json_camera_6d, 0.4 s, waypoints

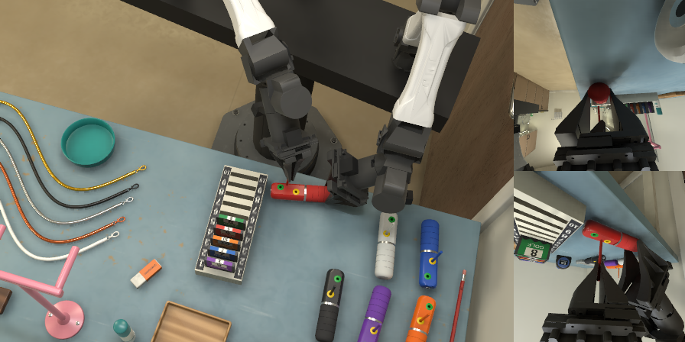R 64 9 1205, 23 92 31, 93 -30 20, 4. L 151 47 1256, -76 25 60, -4 90 -43, 34. Camera 1168, 3 -43 -90
{"right": {"position": [0.064, 0.009, 1.205], "rotation": [-0.276, -0.248, 0.929, 0.932, -0.303, 0.197], "gripper": 0.004}, "left": {"position": [0.151, 0.047, 1.256], "rotation": [0.651, 0.355, 0.671, -0.044, 0.900, -0.434], "gripper": 0.034}}

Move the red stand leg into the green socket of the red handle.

{"right": {"position": [0.054, 0.007, 1.206], "rotation": [-0.276, -0.240, 0.931, 0.933, -0.298, 0.200], "gripper": 0.000}, "left": {"position": [0.151, 0.047, 1.256], "rotation": [0.652, 0.356, 0.670, -0.044, 0.900, -0.435], "gripper": 0.024}}
